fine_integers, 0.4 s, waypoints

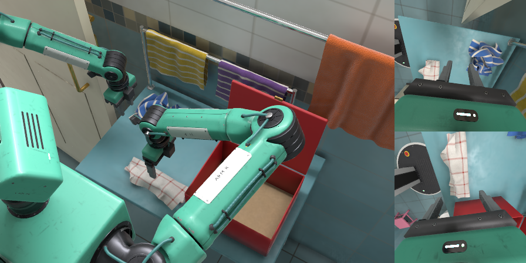R 441 0 162, -1 0 -100, 100 4 -1, 92. L 558 231 157, 4 0 -100, 100 0 4, 40. Base. Camera -87 -480 1328, 48 31 -82, 53 -85 -1
44083,-31,16188,-21770,-22611,119,9181,55800,23059,15696,21961,22059,485,4007,0,0,0

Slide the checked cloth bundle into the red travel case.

43966,2817,8907,-21782,-22585,41,9181,59071,24069,15772,21963,22028,561,3607,0,-35,4
